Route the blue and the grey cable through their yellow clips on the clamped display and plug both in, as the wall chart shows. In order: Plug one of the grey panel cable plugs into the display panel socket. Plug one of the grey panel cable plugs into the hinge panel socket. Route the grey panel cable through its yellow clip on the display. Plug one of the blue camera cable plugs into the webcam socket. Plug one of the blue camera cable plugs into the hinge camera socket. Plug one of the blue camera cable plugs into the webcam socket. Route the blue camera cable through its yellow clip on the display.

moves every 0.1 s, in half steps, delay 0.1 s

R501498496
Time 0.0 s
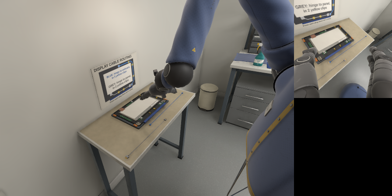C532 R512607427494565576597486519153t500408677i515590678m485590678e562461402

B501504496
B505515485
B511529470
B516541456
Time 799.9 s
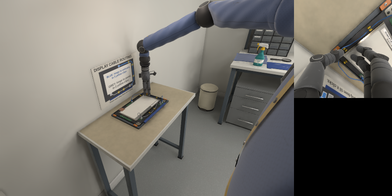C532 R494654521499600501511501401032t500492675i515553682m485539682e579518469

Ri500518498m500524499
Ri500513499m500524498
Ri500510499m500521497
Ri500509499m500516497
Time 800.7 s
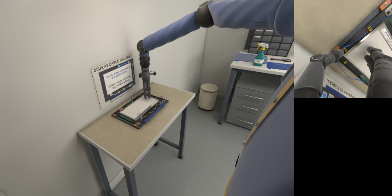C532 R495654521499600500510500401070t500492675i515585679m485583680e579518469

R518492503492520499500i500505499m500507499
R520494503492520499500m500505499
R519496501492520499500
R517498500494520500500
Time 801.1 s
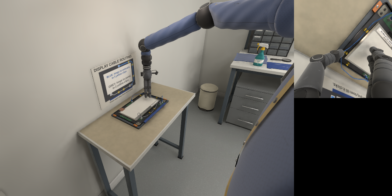C532 R498653522500600495496495400076t500492675i515591678m485590678e580520469

R511498498
R505498498498504499500
hold
hold
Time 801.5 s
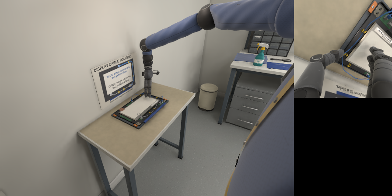C532 R500653523499600492489492401076t500492675i515591678m485590678e582521470

hold
R502506494
R500516494
R500520494
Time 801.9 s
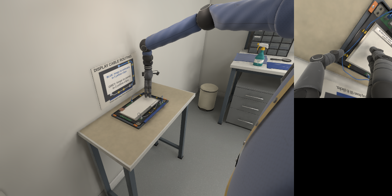C532 R500655522499600492489492401076t500492675i515591678m485590678e581522469

R500514496
R500510496
R500504496
R500500496
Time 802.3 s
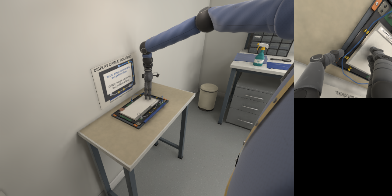C532 R500658522499600492489492401076t500492675i515591678m485590678e580524469

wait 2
R500496496
R498496493
R497494490
R495490490
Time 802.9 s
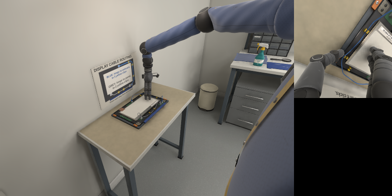C532 R500658522499600492489492401076t500492675i515591678m485590678e580525469

R495488492
R495488492
R495488490
R497488490
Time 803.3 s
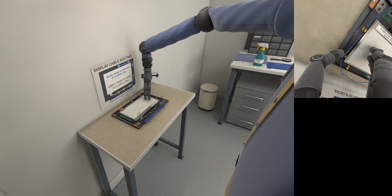C532 R499657520499600492489492401076t500492675i515591678m485590678e580524469

hold
R499494497
hold
hold
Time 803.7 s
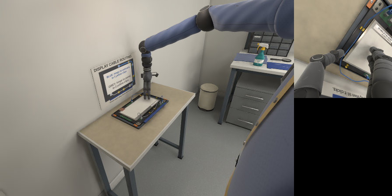C532 R498656520499600492489492401076t500492675i515591678m485590678e580523469

hold
Rm500498499
R501496496m500482505
Rm500476507
Rm500476506
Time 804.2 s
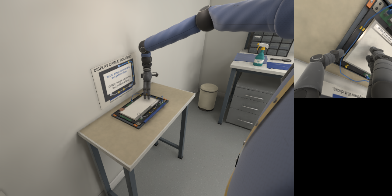C532 R498656520499600492489492401072t500492675i515591678m485582680e580523469

Rm500476504
Rm500476502
Rm500476501
Rm500476499
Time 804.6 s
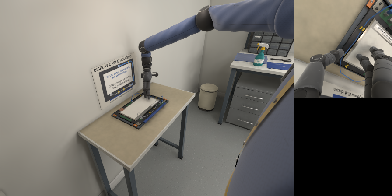C532 R498656520499600492489492401057t500492675i515591678m485552686e580523469

Rm500476498
Rm500477497
Rm500477495
Rm500477494
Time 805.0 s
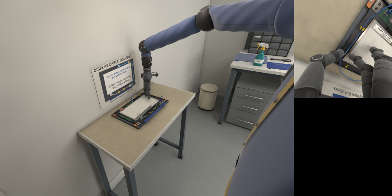C532 R498656520499600492489492401044t500492675i515591678m485527684e580523469

Rm500478493
Rm500478492
Rm500479492
hold
